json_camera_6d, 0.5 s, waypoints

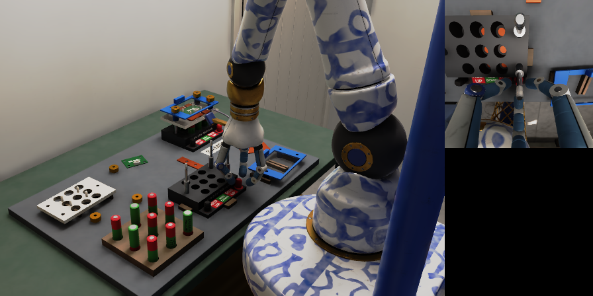R 43 63 1069, -2 88 48, 93 -17 34, 28, tips 0 -23 146, 19 11 146, -18 10 146. Base. Camera 630, 2 -88 -48
{"arm": {"position": [0.043, 0.063, 1.069], "rotation": [-0.377, -0.451, 0.809, 0.926, -0.169, 0.338], "gripper": 0.028, "thumb": [0.000, -0.023, 0.146], "index": [0.019, 0.011, 0.146], "middle": [-0.018, 0.010, 0.146]}, "base": [0.000, 0.000, 0.000]}

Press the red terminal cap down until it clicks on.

{"arm": {"position": [0.037, 0.053, 1.069], "rotation": [-0.377, -0.450, 0.810, 0.926, -0.170, 0.337], "gripper": 0.027, "thumb": [0.000, -0.021, 0.146], "index": [0.019, 0.011, 0.146], "middle": [-0.018, 0.010, 0.147]}, "base": [-0.001, 0.000, 0.000]}
